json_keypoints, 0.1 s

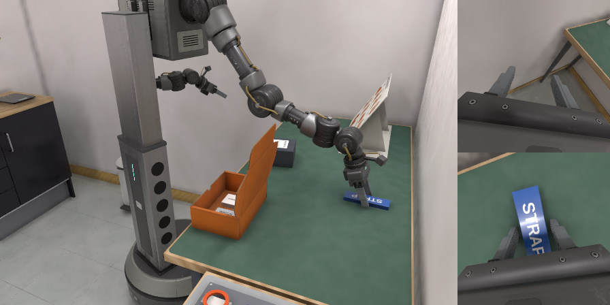R 219 -844 835, 12 -36 -93, -95 -32 0, 59. L 454 125 950, 79 -21 -57, -26 -97 0, 67. Base. Camera -760 -1249 1476, 61 67 -43, 73 -68 -3
{"right": {"points": [205.0, -801.1, 946.6, 256.9, -831.6, 835.5, 181.9, -856.5, 835.4]}, "left": {"points": [358.8, 150.5, 1019.0, 442.7, 83.5, 950.0, 465.1, 167.2, 950.4]}, "base": [0.0, 0.0, 0.000]}

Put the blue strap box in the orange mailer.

{"right": {"points": [204.9, -801.1, 947.1, 255.4, -831.7, 836.0, 183.2, -855.8, 835.8]}, "left": {"points": [359.1, 150.9, 1018.9, 442.9, 83.9, 949.9, 465.3, 167.6, 950.2]}, "base": [-0.1, 0.0, 0.000]}
